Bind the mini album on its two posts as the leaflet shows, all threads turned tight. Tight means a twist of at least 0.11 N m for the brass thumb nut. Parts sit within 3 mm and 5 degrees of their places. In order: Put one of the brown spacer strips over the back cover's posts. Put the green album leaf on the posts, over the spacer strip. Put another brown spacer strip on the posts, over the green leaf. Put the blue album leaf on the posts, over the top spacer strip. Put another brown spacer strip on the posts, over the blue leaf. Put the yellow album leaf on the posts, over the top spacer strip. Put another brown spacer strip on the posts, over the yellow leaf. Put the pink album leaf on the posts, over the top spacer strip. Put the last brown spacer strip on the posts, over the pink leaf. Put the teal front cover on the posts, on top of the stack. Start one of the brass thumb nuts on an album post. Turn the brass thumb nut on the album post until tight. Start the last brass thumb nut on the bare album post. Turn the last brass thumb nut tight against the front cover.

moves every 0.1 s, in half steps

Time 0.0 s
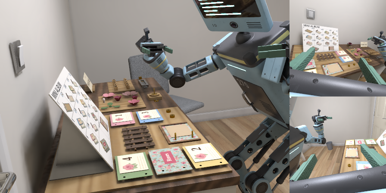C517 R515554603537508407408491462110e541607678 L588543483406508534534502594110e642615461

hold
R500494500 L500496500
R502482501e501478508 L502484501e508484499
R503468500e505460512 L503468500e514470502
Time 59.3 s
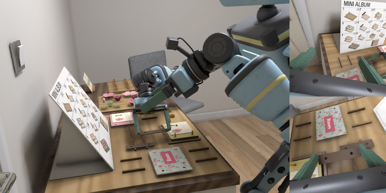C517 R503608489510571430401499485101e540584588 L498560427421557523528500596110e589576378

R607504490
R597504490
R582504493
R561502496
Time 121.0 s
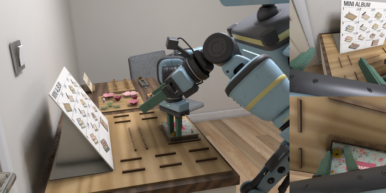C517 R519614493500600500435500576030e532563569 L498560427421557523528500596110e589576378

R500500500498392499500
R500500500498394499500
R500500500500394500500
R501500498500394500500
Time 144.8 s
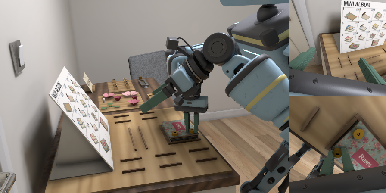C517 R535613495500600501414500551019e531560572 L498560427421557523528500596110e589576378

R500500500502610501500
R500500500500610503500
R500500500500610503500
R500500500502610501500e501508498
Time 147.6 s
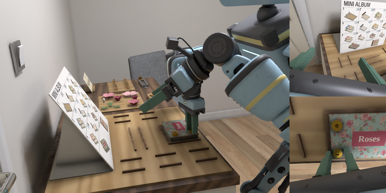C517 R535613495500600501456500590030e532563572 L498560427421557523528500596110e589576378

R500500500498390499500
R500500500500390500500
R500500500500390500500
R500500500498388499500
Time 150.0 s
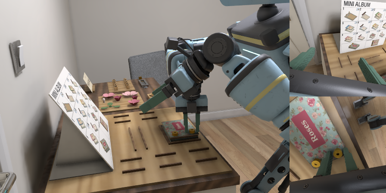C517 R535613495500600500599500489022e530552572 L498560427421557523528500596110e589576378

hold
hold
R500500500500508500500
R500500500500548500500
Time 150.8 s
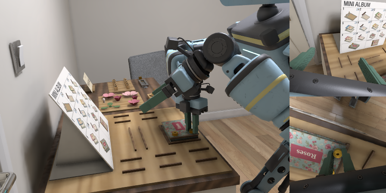C517 R535613495500600500556500417021e531554572 L498560427421557523528500596110e589576378

R500500500500610503500
R500500500500610500500e500502500
R500500500500610500500
R499500502502608501500
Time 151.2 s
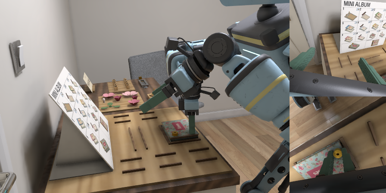C517 R535613495500600500477500403021e531555572 L498560427421557523528500596110e589576378

R499500502502610501500
R500500500502612501500
R500500500502612501500
R500500500502612501500
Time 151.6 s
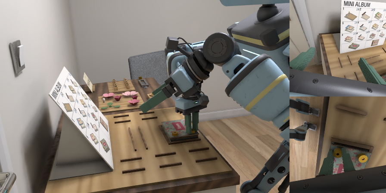C517 R535613495500600500412500452021e531557572 L498560427421557523528500596110e589576378

R500500500502610501500
R500500500499610502500
R500500500499610502500
R500500500502612501500e500504500
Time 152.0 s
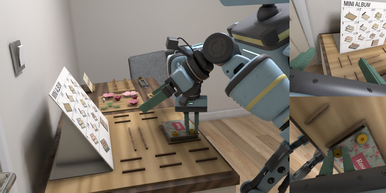C517 R535613495500600500405500532021e531560572 L498560427421557523528500596110e589576378

R500500500502612501500
R500500500502610501500
R500500500500610503500
R500500500500610503500
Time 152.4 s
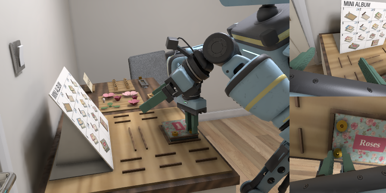C517 R535613495500600500460500592021e532562572 L498560427421557523528500596110e589576378

R500500500502610501500
R500500500500610500500
R500500500500610500500
R500500500502610501500
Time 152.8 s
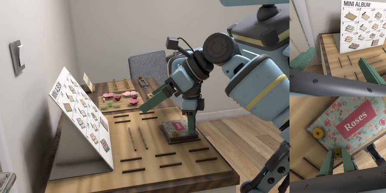C517 R535613495500600500541500591021e532565572 L498560427421557523528500596110e589576378

R500500500502612501500
R500500500500610500500
R500500500500604500500e504512498
R500500500500566500500
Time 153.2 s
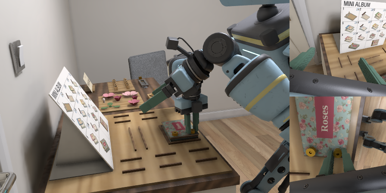C517 R535613495500600500593500537021e533569572 L498560427421557523528500596110e589576378

hold
hold
R500500500500500500500
R500500500500500500510
hold
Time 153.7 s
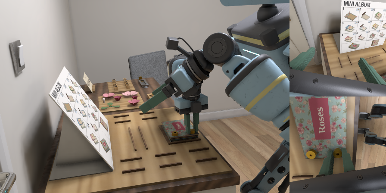C517 R535613495500600500594500533025e533569572 L498560427421557523528500596110e589576378

hold
hold
R500500500500492500500
R500500500500456500500
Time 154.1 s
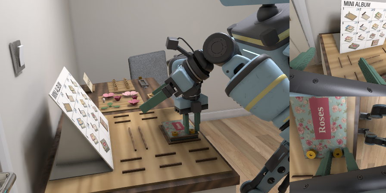C517 R535613495500600500594500535031e533569572 L498560427421557523528500596110e589576378

R500500500500418500500
R500500500500402500500
R500500500500398500500
R500500500500396500500
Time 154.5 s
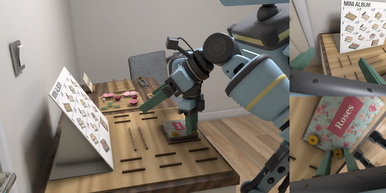C517 R535613495500600500550500586031e533566572 L498560427421557523528500596110e589576378

R500500500501396498500
R500500500500396497500
R500500500498396499500
R499500502498396499500
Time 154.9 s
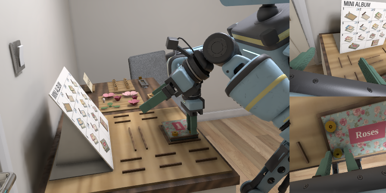C517 R535613495500600500475500597031e532563572 L498560427421557523528500596110e589576378

R500500500500396500500
R500500500500398500500
R500500500500396500500
R500500500498394499500
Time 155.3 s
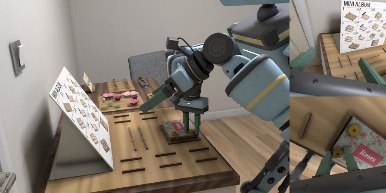C517 R535613495500600500414499551031e531560572 L498560427421557523528500596110e589576378

R500500500500396497500
R500500500501398498500
R500500500500396500500
R500500500498396499500
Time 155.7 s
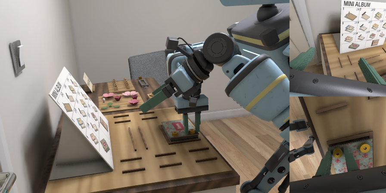C517 R535613495500600501403500475031e531558572 L498560427421557523528500596110e589576378

R500500500498396499500
R500500500500396500500
R500500500500396500500
R500500500501396498500
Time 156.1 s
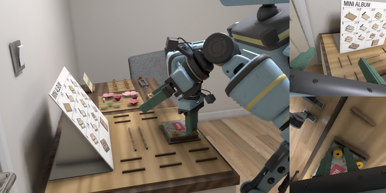C517 R535613495500600500449500414031e531556572 L498560427421557523528500596110e589576378

R500500500501396498500
R500498500498396499500
R500500500498398499500
R500500500500396500500
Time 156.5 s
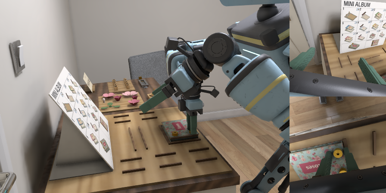C517 R535613495500600500525500403031e531554572 L498560427421557523528500596110e589576378

R500500500500396500500
R500500500501398498500
R500500500501404498500
R500500500500438500500
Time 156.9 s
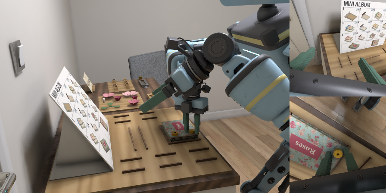C517 R535613495500600501585500447031e530553572 L498560427421557523528500596110e589576378

R500500500500478500500
hold
R500500500500500500469
hold
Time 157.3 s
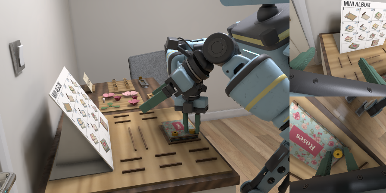C517 R535613495500600501590500456030e530553572 L498560427421557523528500596110e589576378

hold
hold
R500500500500508500500
R500500500500544500500
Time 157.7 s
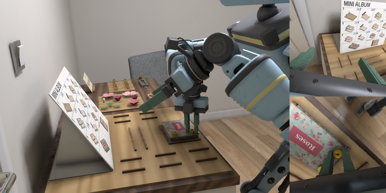C517 R535613495500600500589500454021e530553572 L498560427421557523528500596110e589576378

R500500500500584500500
R500500500500602500500e500500500
R500500500502604501500
R499500502502604501500
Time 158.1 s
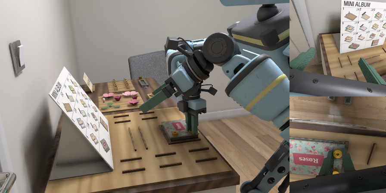C517 R535613495500600500538500407021e531553572 L498560427421557523528500596110e589576378

R499500502500604503500
R499500502500606503500
R499500502500604500500
R499500502500606500500
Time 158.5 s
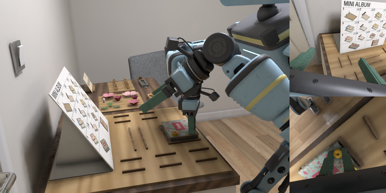C517 R535613495500600500461500408021e531556572 L498560427421557523528500596110e589576378

R499500502502606501500
R499500502502604501500
R499500502502604501500
R499500502502606501500e500502500
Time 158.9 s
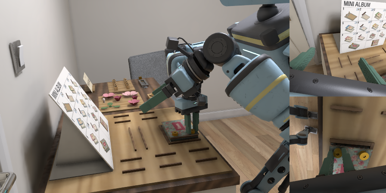C517 R535613495500600500407500462021e531558572 L498560427421557523528500596110e589576378

R499500502502606501500
R499500502502604501500
R499500502502604501500
R500500500500604503500
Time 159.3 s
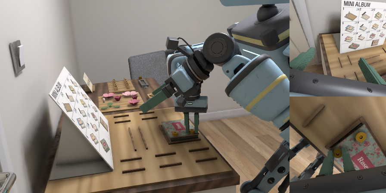C517 R535613495501600500408501540021e531559572 L498560427421557523528500596110e589576378

R500500500500604503500
R500500500502606501500
R500500500502606501500
R500500500502604501500
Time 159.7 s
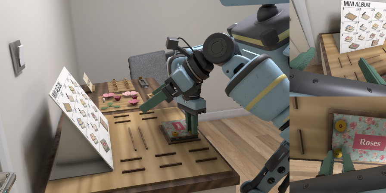C517 R535613495500600500463500593021e532562572 L498560427421557523528500596110e589576378

R500500500500602500500
R500500500500588500500
R500500500502568501500
R500500500502550501500e500500500
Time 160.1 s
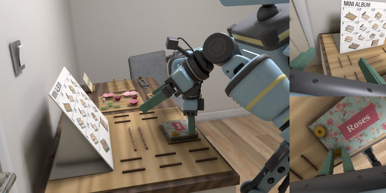C517 R535613495500600501527499596020e532565572 L498560427421557523528500596110e589576378

R500500500500536500500
R500500500500520500500
hold
hold
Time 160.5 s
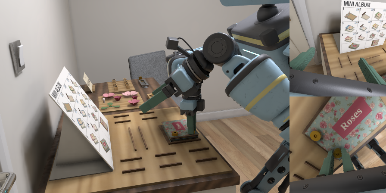C517 R535613495500600500543500590019e532565572 L498560427421557523528500596110e589576378

R500500500500518500500
R500500500500532500500
R500500500500524500500
R500500500500510500500
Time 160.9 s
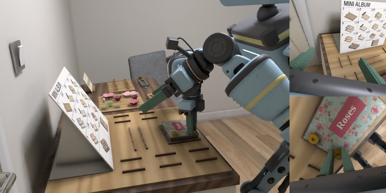C517 R535613495500600500555500583019e533566572 L498560427421557523528500596110e589576378

hold
hold
R500500500500502500511
hold
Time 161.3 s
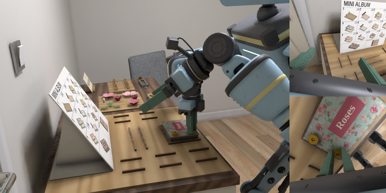C517 R535613495500600500557500582026e533566572 L498560427421557523528500596110e589576378

hold
hold
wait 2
R500488500
R500472503
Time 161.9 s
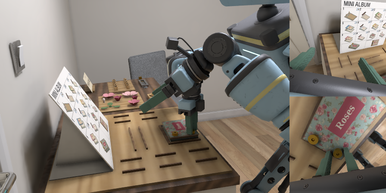C517 R535613495500600500557500582030e532566572 L498560427421557523528500596110e589576378

R502454507
R503442515500500500529e491458514
R511438540e492450535
R516440565e494438563
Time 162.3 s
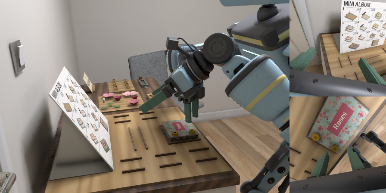C517 R536601500500600500557500582053e531558576 L498560427421557523528500596110e589576378

R520444576e500444575
R521446578e507456573
R521450572e512450567
R517458564e514450564
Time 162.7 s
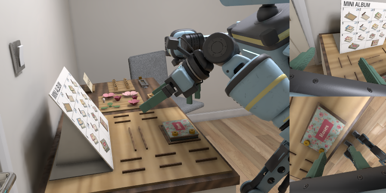C517 R540589516500600500557500582059e532546592 L498560427421557523528500596110e589576378

R513466550
R509474536
R505486519
hold
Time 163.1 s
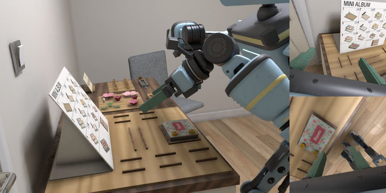C517 R543583524500600500557500582059e534541600 L498560427421557523528500596110e589576378

hold
hold
hold
hold
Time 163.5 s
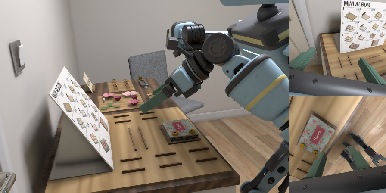C517 R543583524500600500557500582059e534541600 L498560427421557523528500596110e589576378

hold
hold
hold
hold
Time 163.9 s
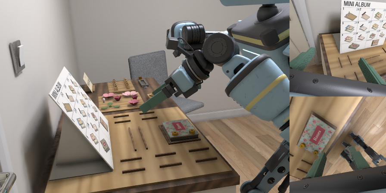C517 R543583524500600500557500582059e534541600 L498560427421557523528500596110e589576378

done
